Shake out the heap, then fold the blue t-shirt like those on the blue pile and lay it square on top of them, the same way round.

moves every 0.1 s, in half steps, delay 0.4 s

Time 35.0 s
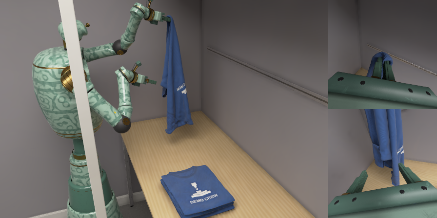C523 R472641683561542567574500433088e439666593 L504557708575531558561500421006e428594709

hold
hold
hold
hold
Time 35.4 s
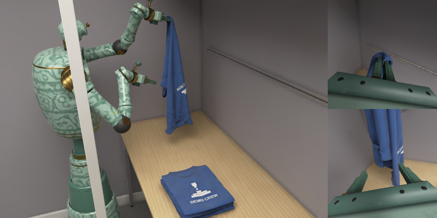C523 R472641683561542567574500433088e439666593 L504557708575531558561500421006e428594709

hold
R500500500500502500467
R504502506500506500500
R507504513501514498500
R511506519502524496500
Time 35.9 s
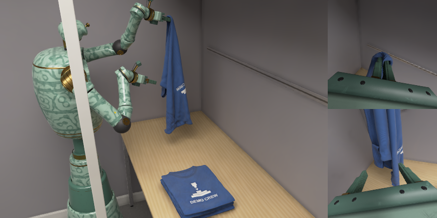C523 R472641683561542567574500433088e439666593 L504557708575531558561500421006e428594709

R512508524502530496500 L497498501
R513508527502532496500
R516508526500532496500
R514508525500532496500
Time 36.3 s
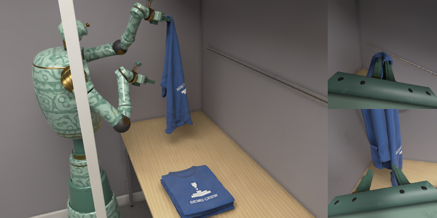C523 R474642686568541561567500426055e437668599 L504557708575531558561500421006e428594709

R514510525502534496500
R511510526502534496500
R511510526502532496500
R512508524503532495500
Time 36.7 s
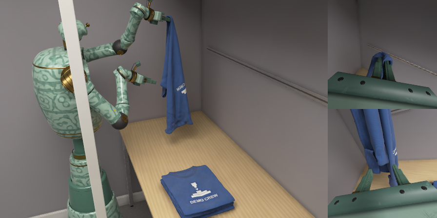C523 R477644691581539543548499412055e432670612 L504557708575531558561500421006e428594709

R511508523503532495500e486484554
R508506520502526496500
R506504514501518498500
hold
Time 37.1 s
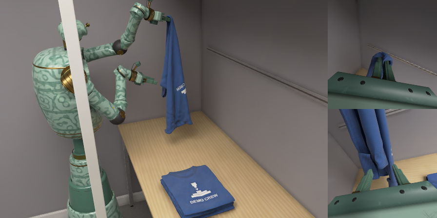C523 R481647697590536523524499403055e427668626 L504557708575531558561500421006e428594709

R499500502500502500500
hold
hold
hold
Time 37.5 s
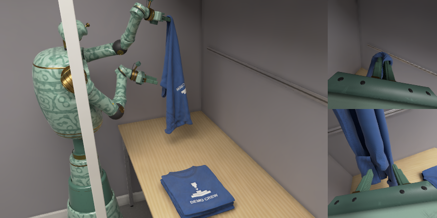C523 R482648700593534510510500401055e425666633 L504557709575531558561500421006e428594709

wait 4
R504502500500500500493
R513504502
R520506505
R524508506
R526508506
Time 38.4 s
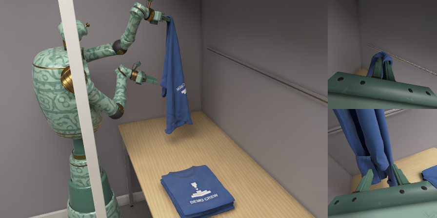C523 R482648700593535510510500401055e425666633 L504557708575531558561500421006e428594709

R526508506
R526508506501500498500
R524510506
R520508505
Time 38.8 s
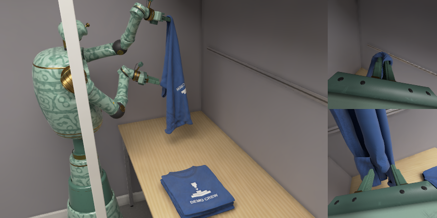C523 R487650701593535509510500401048e427664633 L504557708575531558561500421006e428594709

R513504505
R506502501
hold
hold
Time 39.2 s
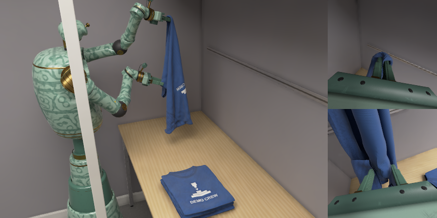C523 R492652703594534509510500400048e430662633 L504557708575531558561500421006e428594709

hold
hold
hold
R497498501
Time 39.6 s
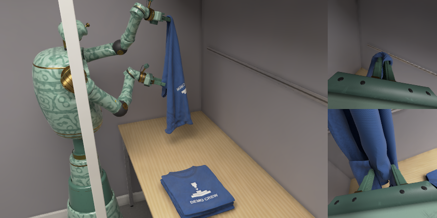C523 R494652703594534509510500401048e430662632 L504557708575531558561500421006e428594709

hold
hold
hold
hold
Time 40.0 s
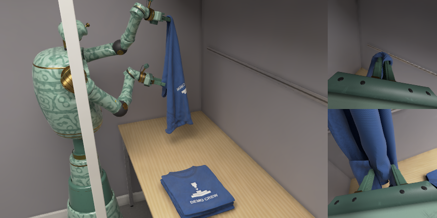C523 R494652703594534509510500401048e430662632 L504557708575531558561500421006e428594709

R498498499500500500490
R498498499500500500490
R498498499500500500490
R500498500500500500490
R500498500500500500490
R498500499500500500490
R498500499500500500490
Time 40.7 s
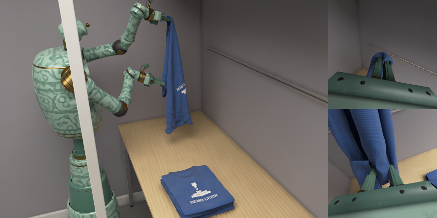C523 R494652703594534509510500401038e430662633 L504557708575531558561500421006e428594709

R498500499500500500491
R500498500500500500491
R500498500500500500495
hold
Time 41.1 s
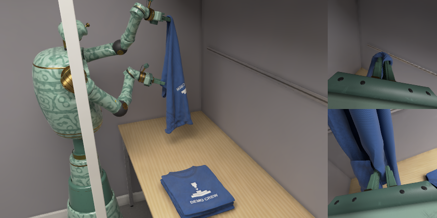C523 R494652703594534509510500401018e430662633 L504557708575531558561500421006e428594709

hold
hold
hold
hold
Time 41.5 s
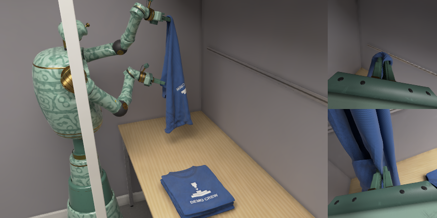C523 R494652703594534509510500401004e430662633 L504557708575531558561500421006e428594709

hold
hold
hold
hold
hold
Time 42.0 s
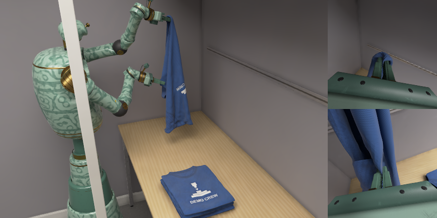C523 R494652703594534509510500401004e430662633 L504557708575531558561500421006e428594709

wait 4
R497500501e520488492
Re545472482
Re557460480
Re557452480
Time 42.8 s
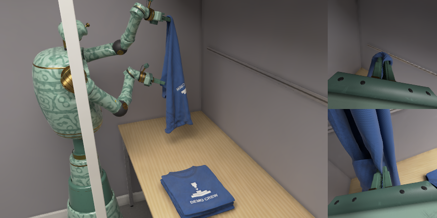C523 R494652703594534509510500401004e430662633 L504557708575531558561500421006e428594709

Re556444483
Re552440486
Re547436490
Re543430495
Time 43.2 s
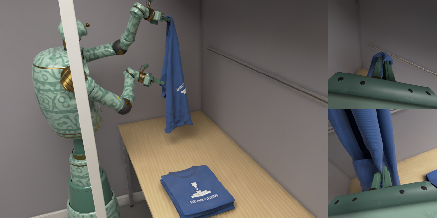C523 R494652703594534509510500401004e441654629 L504557708575531558561500421006e428594709

Re539422498
Re534416504
R497498496e527418505
R489490490504498506500e521446490 L503498504502502501500
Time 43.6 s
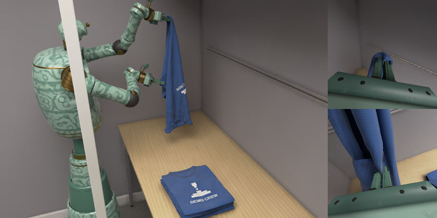C523 R494652703594533510510500401004e449644627 L504557708575531558561500421006e428594709

R476480486507494513500e517476475 L510500507505506503500
R463468481512488517500e517490462 L518500509508512506500
R451458477516486522500e518494451 L523502512512514508500
R446452477518486522500e516490454 L524504514512516508500
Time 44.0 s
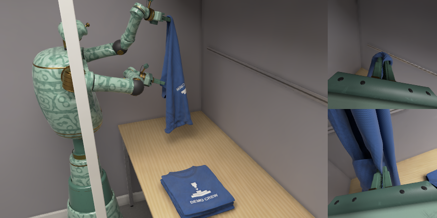C523 R494652703594534510510500401004e456627628 L504557708575531558561500421006e428594709

R446452479518486522500 L523506516512516508500
R448450483519484525500 L521506515512516508500
R447448484519484525500 L520506517512516506500
R448446487519484525500 L520508514512516506500
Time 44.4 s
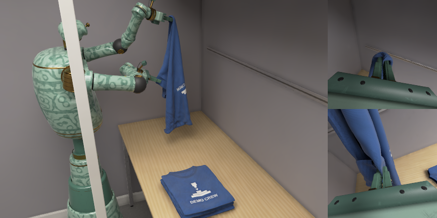C523 R485645699587545522518512402004e461623618 L509557711579531554554509416006e428593715

R449446490518484522500 L520510514512516508500
R451444491518484522500 L518510514512516508500
R451442491519484525500 L517510515512516508500
R452440493519484525500 L515510514513516509500
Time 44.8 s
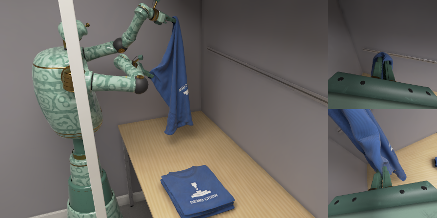C523 R473635695574555538526529408004e463620610 L514559714583531547543520412006e427593720

R454438494520484523500 L515512514512516508500
R454438497520484523500 L512514515512516506500e496502529
R455438500519484525500 L512516515512516508500
R455436504519484525500 L512516515512516508500
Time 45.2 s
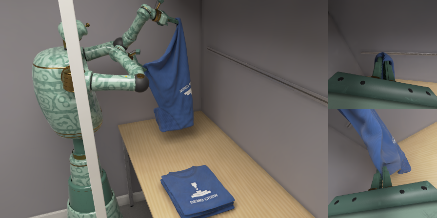C523 R464625693561561551529543415004e464617606 L518561717585532541533529410006e427593724

R455434509520484523500 L512518515512516508500
R454432510520484523500 L511520514512516508500
R455432513520484523500e498492517 L511522514512516508500
R454430515520484523500 L510524516512516508500
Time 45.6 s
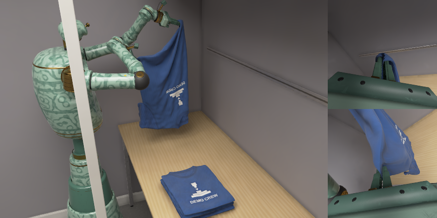C523 R453610692541562567529561426004e465611602 L521565721588535533518540410006e426594730

R455430518520484523500 L508526515512516508500
R456428520520484523500 L505526516512516506500
R461430520520484523500e494496533 L504526513512516506500
R467442517515488519500e495500531 L505522512510512507500
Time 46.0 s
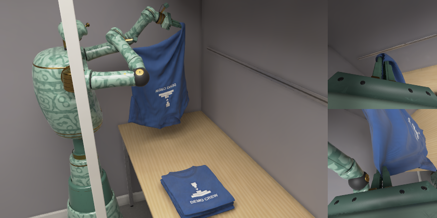C523 R444596694522558579524575439004e465608605 L524570724589538526505549413006e425596734

R478460513512492513500e496498521 L503514508506508505500
R486478506507494508500e497502514 L500506504
Re499506506
R498498499
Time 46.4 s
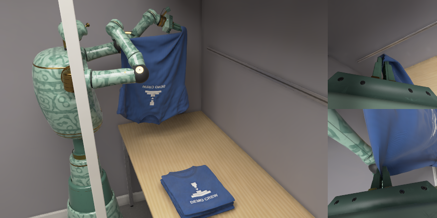C523 R436583698505550587518585450004e464606610 L525575727589540520493556417006e424599737

hold
hold
hold
hold
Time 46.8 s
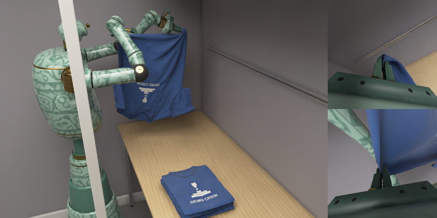C523 R433577700498545589514588455004e464606613 L526577728589542518489558419006e424599738

hold
hold
hold
hold
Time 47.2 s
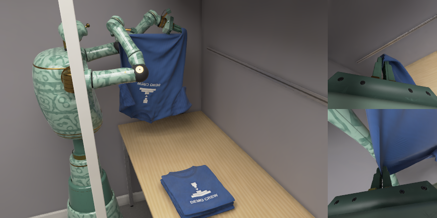C523 R433577700498545589514588455004e464606613 L526577728589542518489558419006e424599738

hold
hold
hold
hold
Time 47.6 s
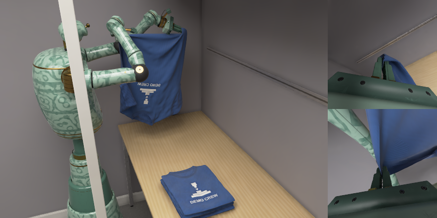C523 R433577700498545589514588455004e464606613 L526577728589542518489558419006e424599738

hold
hold
hold
hold
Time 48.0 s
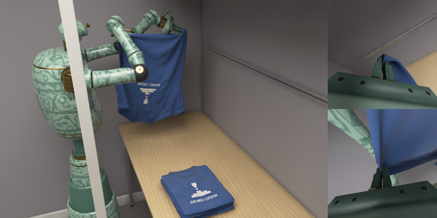C523 R433577700498545589514588455004e464606613 L526577728589542518489558419006e424599738

hold
hold
hold
hold
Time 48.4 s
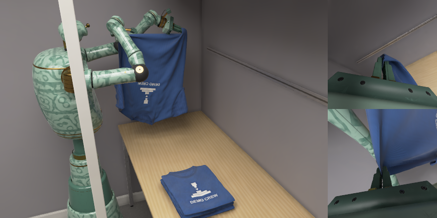C523 R433577700498545589514588455004e464606613 L526577728589542518489558419006e424599738

hold
hold
hold
hold
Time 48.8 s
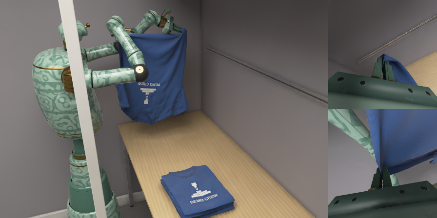C523 R433577700498545589514588455004e464606613 L526577728589542518489558419006e424599738

hold
hold
hold
hold
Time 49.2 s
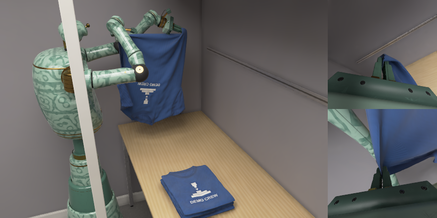C523 R433577700498545589514588455004e464606613 L526577728589542518489558419006e424599738

hold
hold
hold
hold
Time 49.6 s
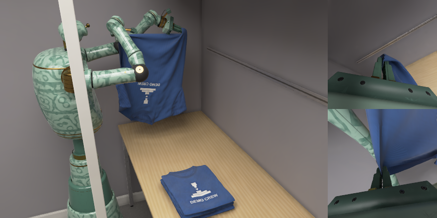C523 R433577700498545589514588455004e464606613 L526577728589542518489558419006e424599738

hold
hold
hold
hold
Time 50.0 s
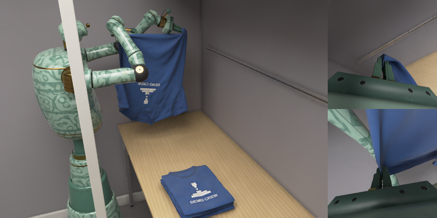C523 R433577700498545589514588455004e464606613 L526577728589542518489558419006e424599738

hold
hold
hold
hold
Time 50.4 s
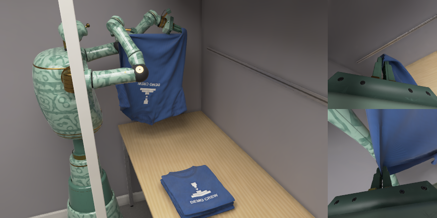C523 R433577700498545589514588455004e464606613 L526577728589542518489558419006e424599738

hold
hold
hold
hold
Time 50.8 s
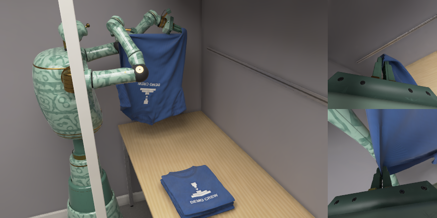C523 R433577700498545589514588455004e464606613 L526577728589542518489558419006e424599738

hold
hold
hold
hold
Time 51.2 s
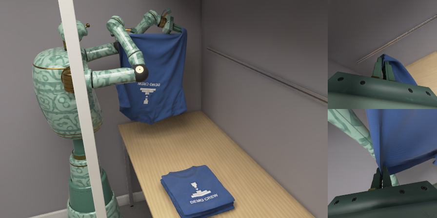C523 R433577700498545589514588455004e464606613 L526577728589542518489558419006e424599738

hold
hold
hold
hold
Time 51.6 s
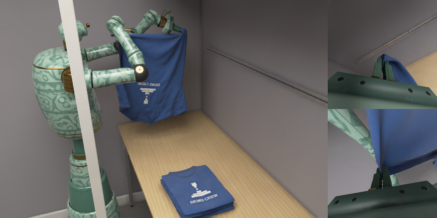C523 R433577700498545589514588455004e464606613 L526577728589542518489558419006e424599738

hold
hold
B501502497
B505510486
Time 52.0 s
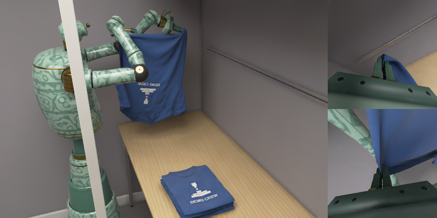C523 R433577700498545589514588455004e464606613 L526577728589542518489558419006e424599738

L500500500 B511520470
B517528456
B521533448
B521534446
B519532451
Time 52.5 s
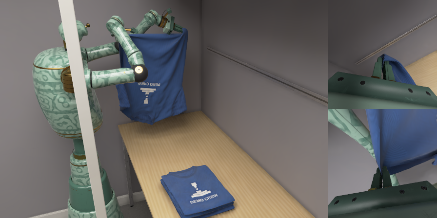C523 R435577700500545589513588455004e464606613 L528577726590542516487558420006e426599739

B515525461
B509515476
hold
hold
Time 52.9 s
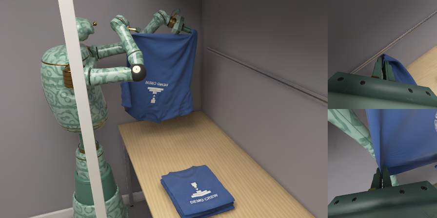C523 R446578706514546588506588453004e461606614 L543578717591542502475557422006e442599744

hold
hold
hold
hold
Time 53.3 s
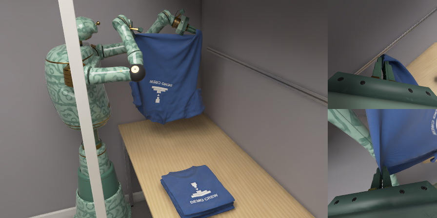C523 R450577706519545587503588453004e460606614 L547577712591542497470558424006e451599746

hold
hold
hold
hold
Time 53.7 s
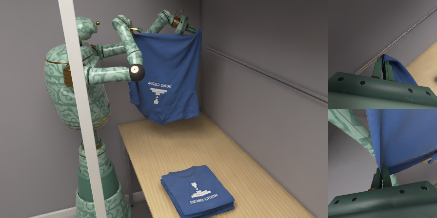C523 R450577707519545587503588453004e460606614 L547577712591542497470558424006e451599746

hold
hold
hold
hold
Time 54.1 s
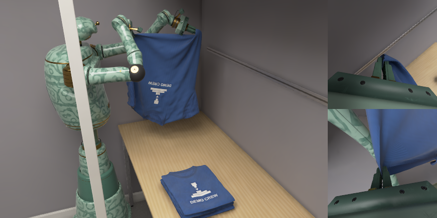C523 R450577706519545587503588453004e460606614 L547577712591542497470558424006e451599746

hold
hold
hold
hold
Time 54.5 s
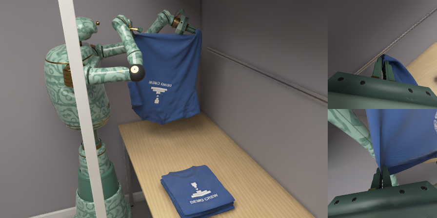C523 R450577706519545587503588453004e460606614 L547577712591542497470558424006e451599746

hold
hold
R498508490503496499500 L498500499498498499500
R500518478503492499500 L497502496
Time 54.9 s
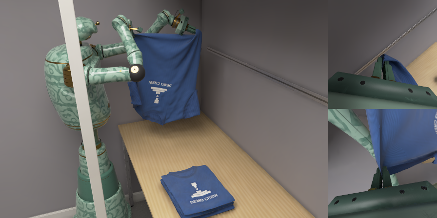C523 R450577706519545587503588453004e460606614 L547577712591542497470558424006e451599746

R503528463504488500500 L496506491496496500500
R503534454505484498500 L496508491494494499500
R503540450505484498500e486572466 L496508491494494499500
R502540452505484498500 L496508491494494499500
